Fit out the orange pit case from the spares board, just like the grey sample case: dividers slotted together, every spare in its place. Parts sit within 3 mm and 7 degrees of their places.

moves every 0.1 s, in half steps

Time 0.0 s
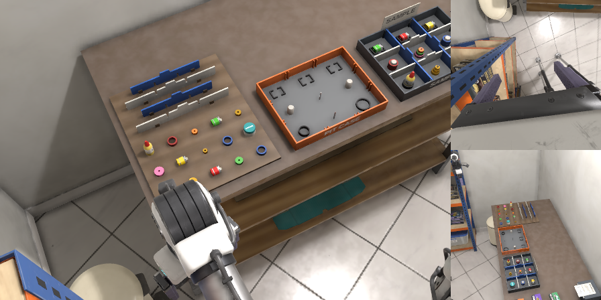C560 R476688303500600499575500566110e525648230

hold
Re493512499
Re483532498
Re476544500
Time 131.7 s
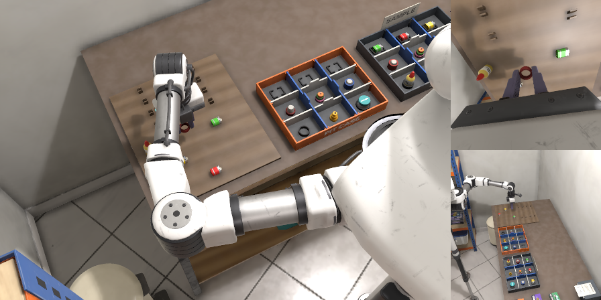C560 R457752412499600500589501545025e467688323

R603492527e495496526
R606498530
R606500530
R609500530
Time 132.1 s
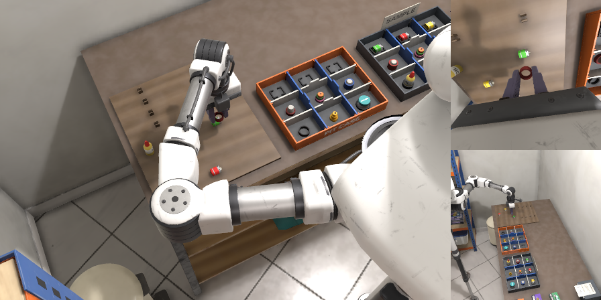C560 R479751419499600499589501545025e466688331

R607500528e496502554
R606500530e498498564
R606500530
R607502528
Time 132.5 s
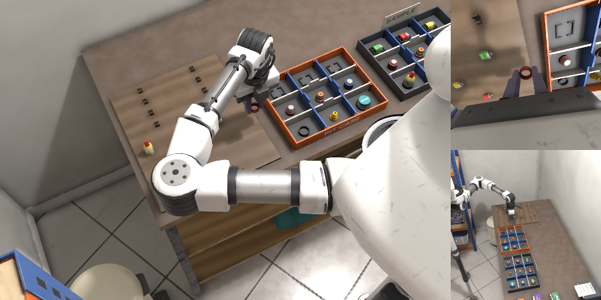C560 R499751424499600499589501545025e465689344

R603506527
R592516525
R576526521e514514565
R544532511
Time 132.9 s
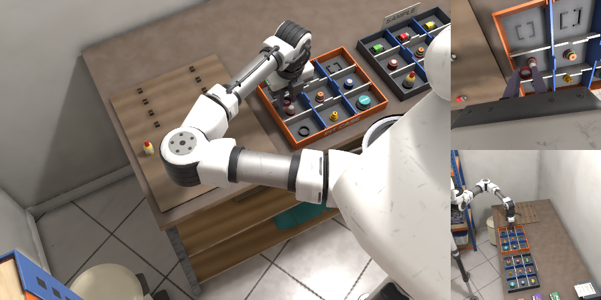C560 R521754431499600499589501545025e468692360

R516530504
R501520501
hold
hold
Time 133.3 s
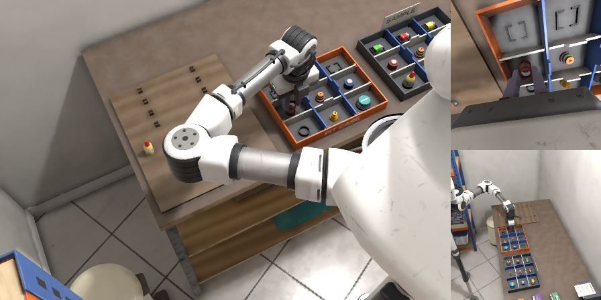C560 R523758432499600500589501545025e468694361

hold
R497504500
R497512500
R500516500
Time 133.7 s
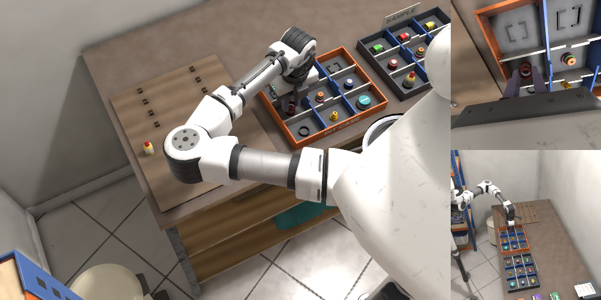C560 R523760432499600500589501545025e468695361

R500518500
R500518500
R500518500
R500512500
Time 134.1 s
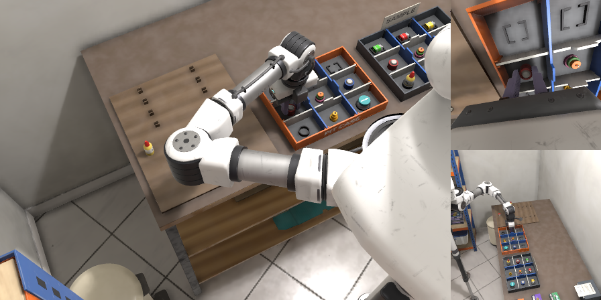C560 R523763432499600500589501545025e469697361

hold
hold
R500500500500500500510
hold
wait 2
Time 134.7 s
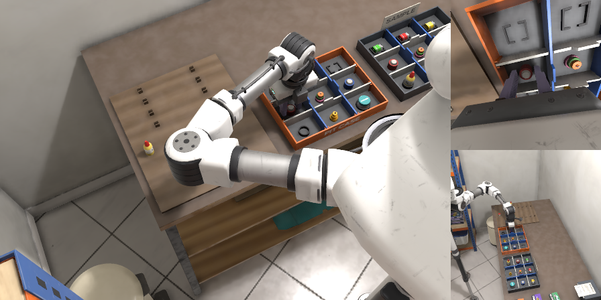C560 R523764432499600500589501545035e469697361

hold
hold
R500492500
R500480500
R499460499
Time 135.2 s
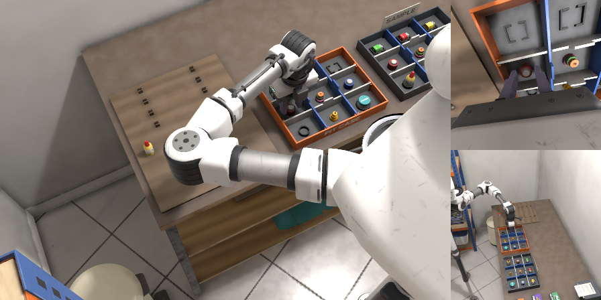C560 R523761431499600500589501545035e469696361

R496440499e496462499
R476436494
R447446484
R421464476
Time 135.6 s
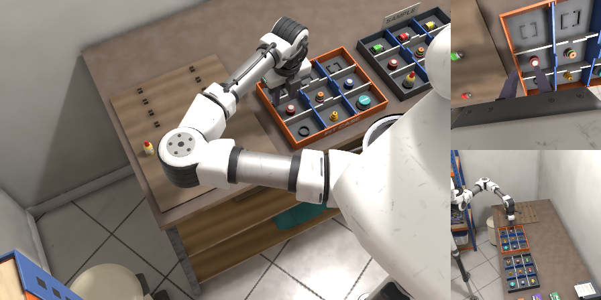C560 R516748429499600500589500545035e467689356

R404482471
R394494467e492490414
R391498467e497490421
R390500466e500494424
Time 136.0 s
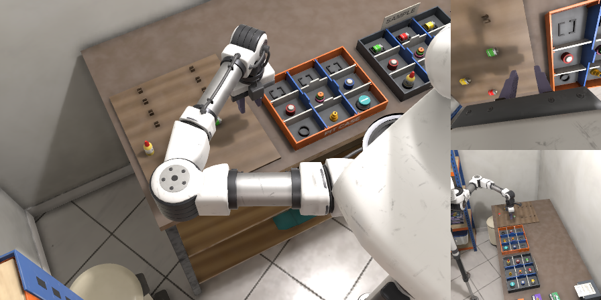C560 R496747423500600500589500545035e465687339

R390500466e503496432
R390500466e505496439
R390500466e507498449
R390500466e507500454
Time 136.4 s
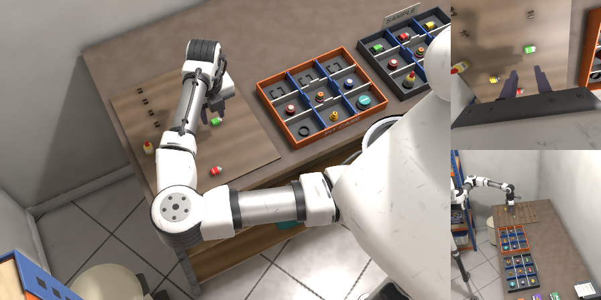C560 R470747414500600500589500545035e466687326

R388498467e506494467
R390504466e505498474
R391500467e505498477
R394500467e504500484
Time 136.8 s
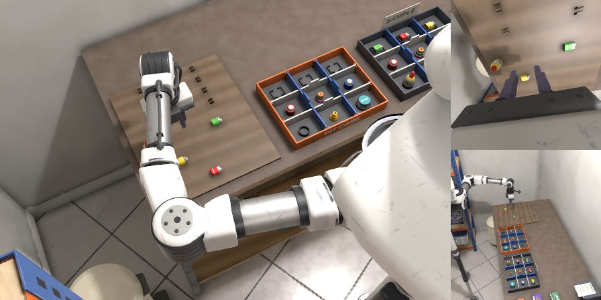C560 R447747407500600500589500545035e467687320

R401502471e501502496
R420506475
R446508482
R470508491
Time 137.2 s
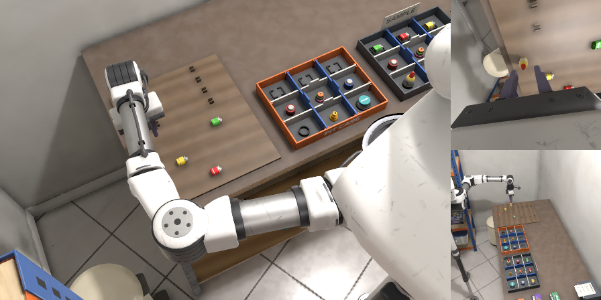C560 R432748402501600499589500545035e468688320

hold
hold
hold
hold
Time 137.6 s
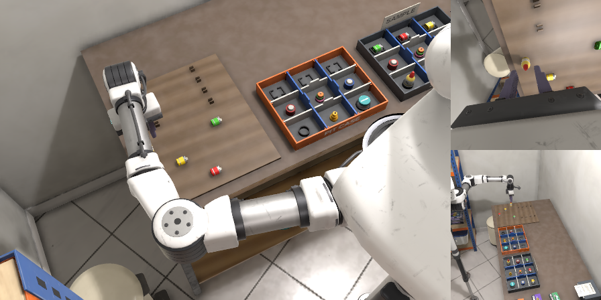C560 R432748402500600499589500545035e467688320

R500508500
R501516499
R501528499e500508500
R500536500e501510499
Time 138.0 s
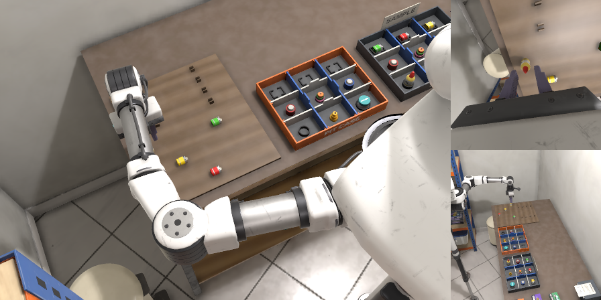C560 R432753402500600499589500545035e468689320

R500540500
R500540500
R500534500
R500522500
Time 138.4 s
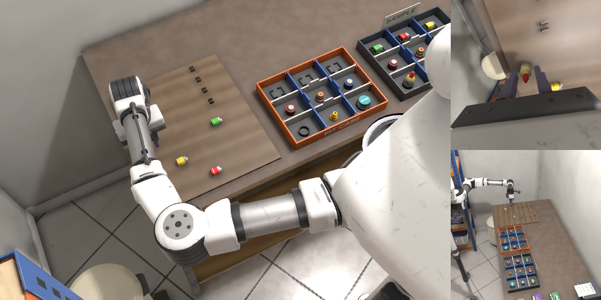C560 R432760402500600499589500545035e468693320

R500510500
R500504500
hold
R500500500501500501483
hold
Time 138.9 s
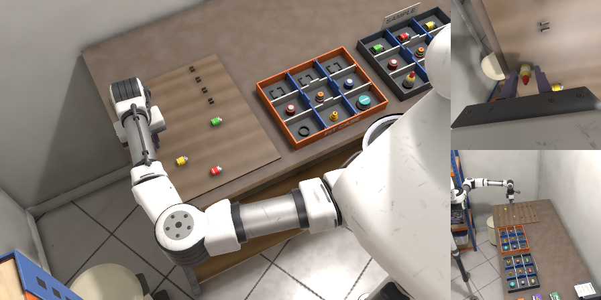C560 R432761402500600500589500545035e468694320

hold
hold
hold
hold
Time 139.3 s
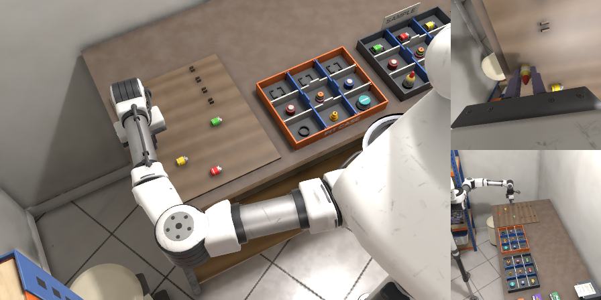C560 R432761402499600500589500545021e468694320

hold
hold
R501486501
R504470501
R517450502
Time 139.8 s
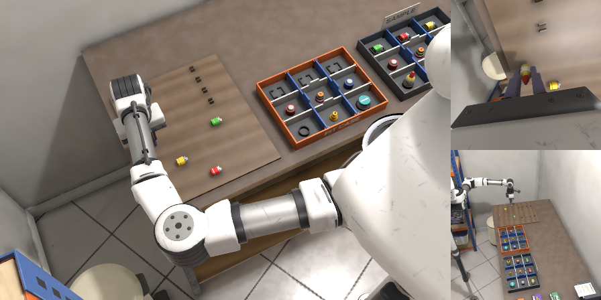C560 R432758402499600500589501545021e468693320

R535442503e498464493
R561446508
R584462510
R600480513
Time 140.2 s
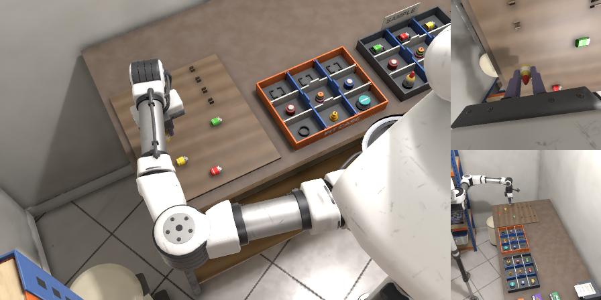C560 R444748403499600500589501545021e468687317

R607494514e501498496
R612500514e500498500
R612502514e497498509
R612502514
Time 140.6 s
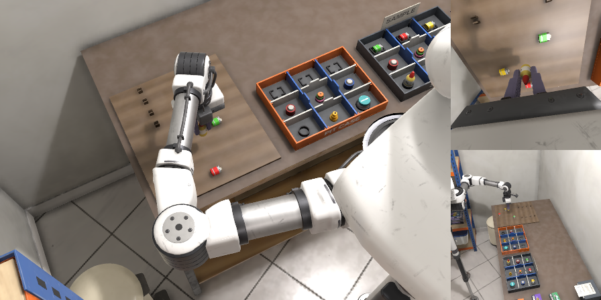C560 R467747407498600500589501545021e468686317

R612500514
R614498515
R612500514e492504541
R612502514e491500548
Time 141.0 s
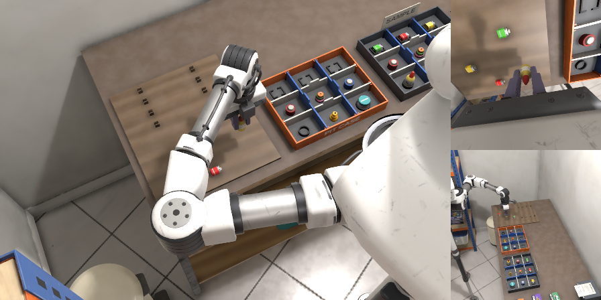C560 R493747410498600500589501545021e467687324

R611502516e491504560
R611500516e493502572
R610500514
R607504511
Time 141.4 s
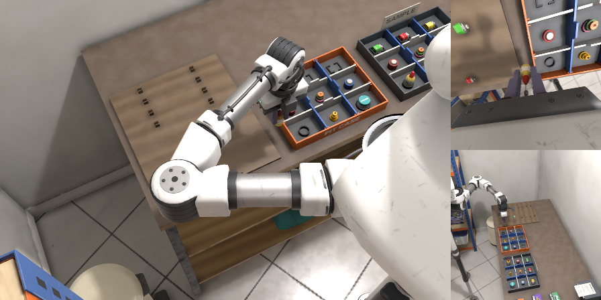C560 R517747414498600500589501545021e465688338

R598512512500500497500
R574530508
R548546507
R524546503
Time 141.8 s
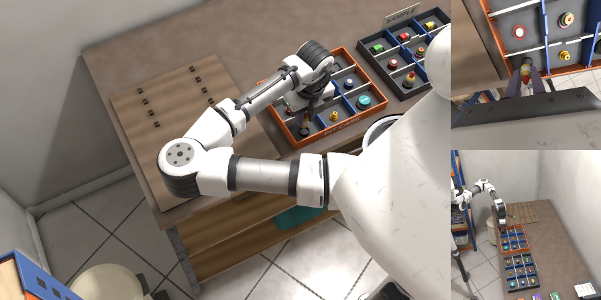C560 R530753416499600500589501545021e466693353

R507536501e505510510
R500520500e501502501
hold
hold
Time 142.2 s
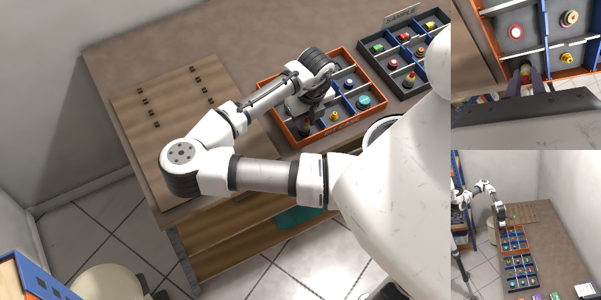C560 R531758416499600500589500545021e467694353

hold
R500506500
R500512500
R500514500
R499514501
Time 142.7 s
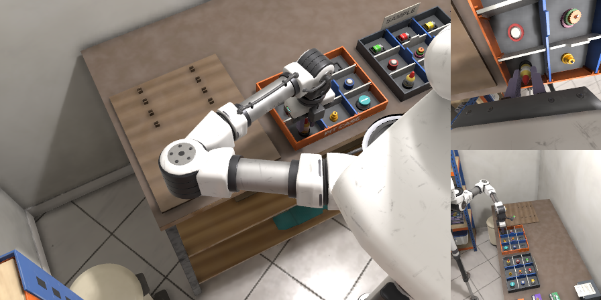C560 R531759416499600500589500545021e467695353

R499514501
R500514500
hold
hold
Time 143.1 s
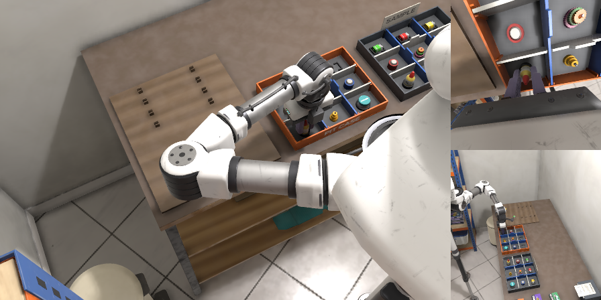C560 R531762416499600500589500545021e467697353

R500502500500500500510
hold
hold
hold
hold
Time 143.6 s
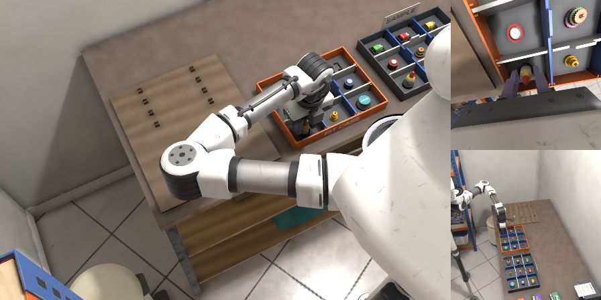C560 R531762416499600500589500545031e467697353

hold
R500498500
R500486500
R500470500
R499452499
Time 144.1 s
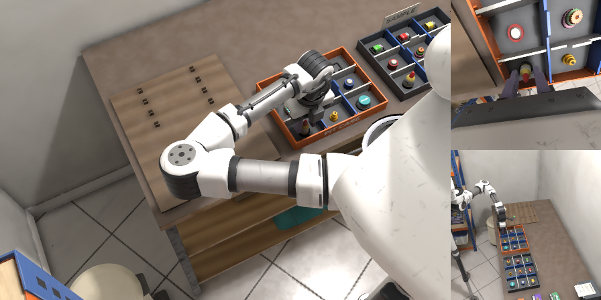C560 R531759416499600501589500545031e467695353

R494440500499502501500
R477450504500514500500
R462468506499526499503
R452484507499534499500e495480468
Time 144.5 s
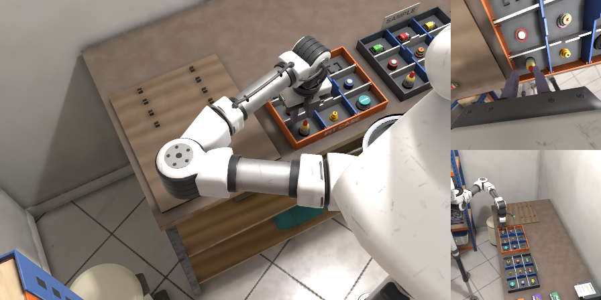C560 R527749416500600500593500536031e466690350

R451492509500538500500e495480468
R449496508500538500500
R448496506500538500500
R448498506500538500500
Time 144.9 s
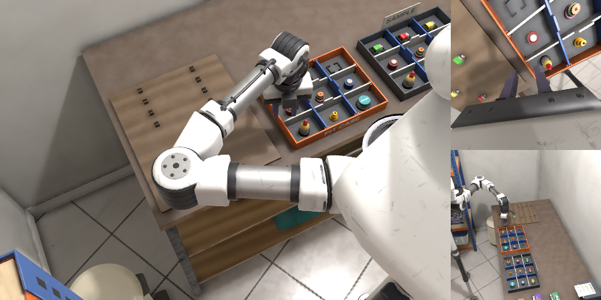C560 R516748418500600500600500509034e465688344

R449500508501538501500
R449500508501538501500
R449500508500538500500
R447500508500538500500
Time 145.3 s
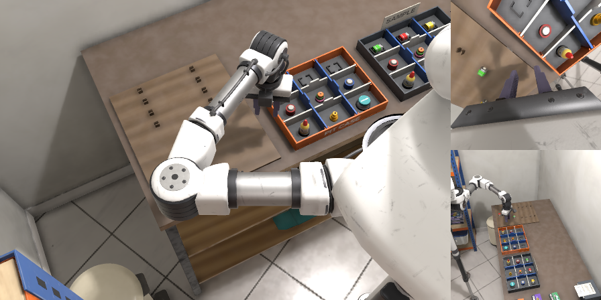C560 R505748419500600500598500481034e465687339

R447502508500538500500e501492487
R449500508500538500500e499488486
R449500508501538501500
R448500506501538501500
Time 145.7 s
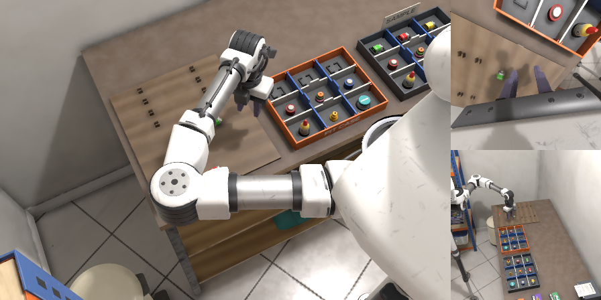C560 R496748420500600500591499458034e465686336

R448502506499538501500
R449504508499538501500
R449508508500538500500
R451514506500538500500e500498494
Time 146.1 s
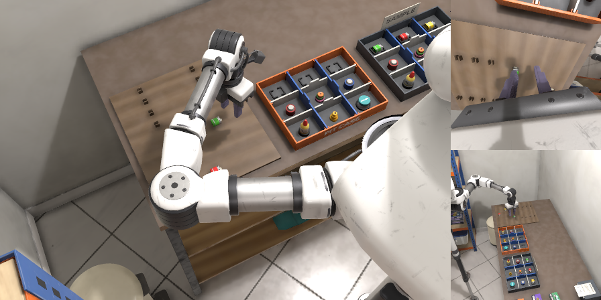C560 R483749422500600499573499432034e465687335

R454520506501538501500
R461528507501538501500
R469536504500536500500
R480538504499526501500
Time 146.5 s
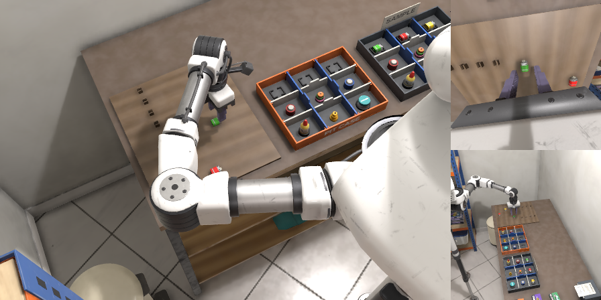C560 R475753423500600499554499416034e465688334

R490532502501514501500
R497518500
hold
hold
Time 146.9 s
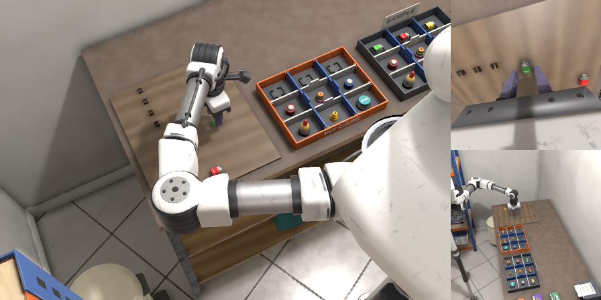C560 R473759423500600500546500411034e466691334

R501510501
R503520500
R503524500
R501522499
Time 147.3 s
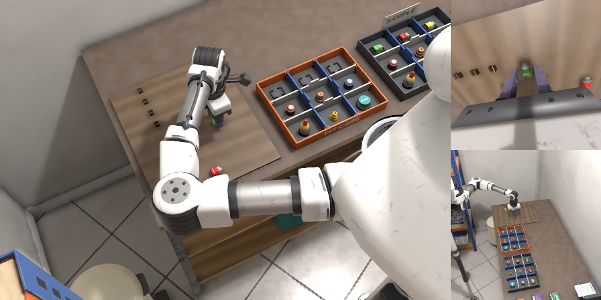C560 R474762423500600500546500411034e466693335

R500514500
hold
hold
R500500500500500500466
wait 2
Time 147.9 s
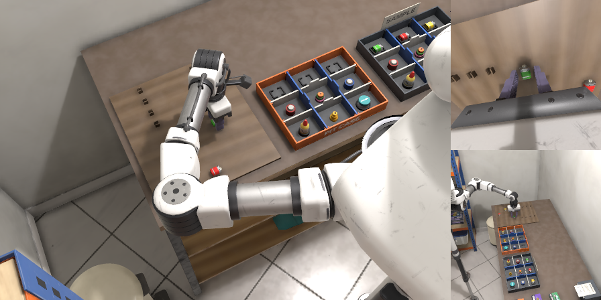C560 R474764423500600499546500411034e466694335

hold
hold
hold
hold
hold
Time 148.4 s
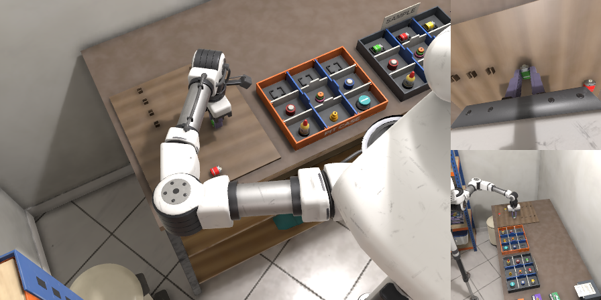C560 R474764423500600500546500411019e466694335

R500486500e499482501
R503472503e499478504
R514454508
R529444516
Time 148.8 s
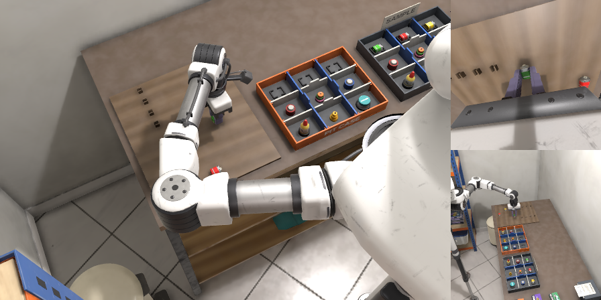C560 R474760423499600500546500411019e465690335

R546448527
R565460539e499480551
R582478546500502500500e501486564
R590490550e506494576
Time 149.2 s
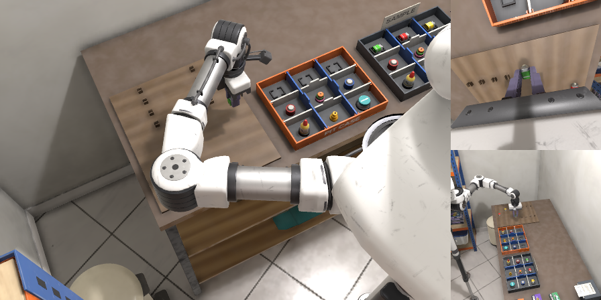C560 R488750431499600500546500411019e465686345

R591498552500502500500e510502583
R591502552e515504584
R588508549e517512579
R578514545e520510573
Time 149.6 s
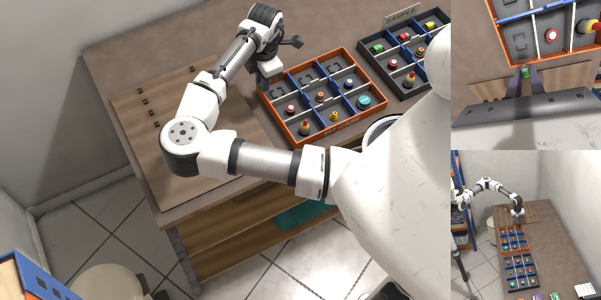C560 R507750443499600499545500411019e468687362

R555536529500502500500e516522550
R530552517e511528529
R513550507e505524510
R503536503
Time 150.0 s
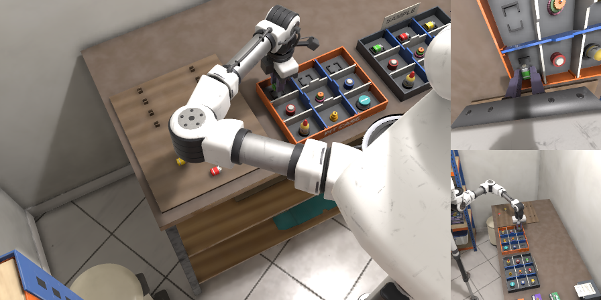C560 R515759447499600499544500410019e471692370

R500516500
R500506500
hold
hold
R500504500
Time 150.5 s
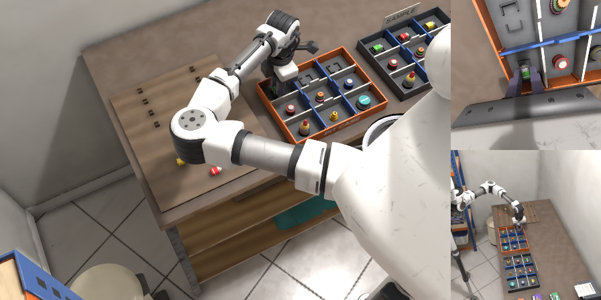C560 R515761447499600500544500410019e471693370

R500510500
R500512500
R500512500
R500512500
